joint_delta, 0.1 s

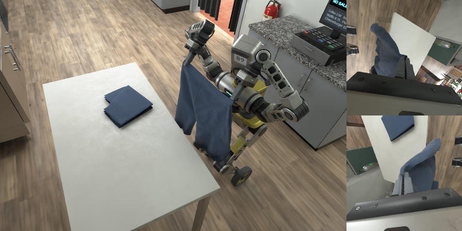R joints 159 33 -97 87 -60 104 -33, 359 -145 1209, 54 0 -84, -84 0 -54, 3. L joints 154 39 -87 86 -66 113 -38, 350 199 1225, 53 0 -85, 85 0 53, 2. Torso joints 232. Base. Camera 1057 705 1937, -41 -56 -72, -82 57 3

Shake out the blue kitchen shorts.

R481524492561518483531497 L477533494564524487534498 B500500500
